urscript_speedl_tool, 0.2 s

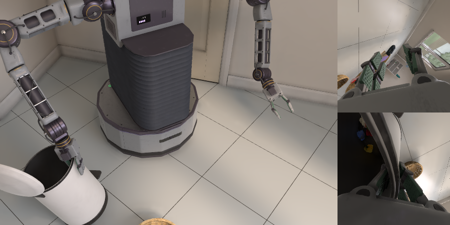R -393 1191 888, 28 94 -19, 96 -26 9, 11. L 579 1152 1212, 39 38 -84, 83 -54 14, 57. Camera 1533, 0 69 72, 100 0 0

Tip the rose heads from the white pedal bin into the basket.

speedl(in_tool([-0.020, 0.122, -0.161, -0.36, 0.04, 0.02]), a=5) # right
rq_move(255) # right
speedl(in_tool([-0.001, -0.001, 0.001, 0.00, 0.00, 0.00]), a=5) # left
rq_move(126) # left
